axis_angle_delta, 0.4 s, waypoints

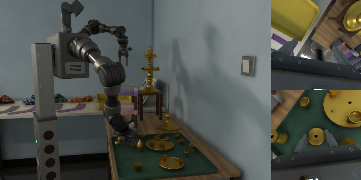R 290 -446 22, 59 25 -76, 39 -92 0, 53. L 587 243 438, 0 0 -100, 0 -100 0, 110. Base. Camera -354 -1553 545, 50 85 -16, 86 -51 0

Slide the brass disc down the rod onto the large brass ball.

right position: 3.2 1.4 5.8; rotation: -0.01 0.01 1.00 5.0; gripper: 4.3
left position: 0.0 0.0 0.0
base: 0.0 0.0 0.0
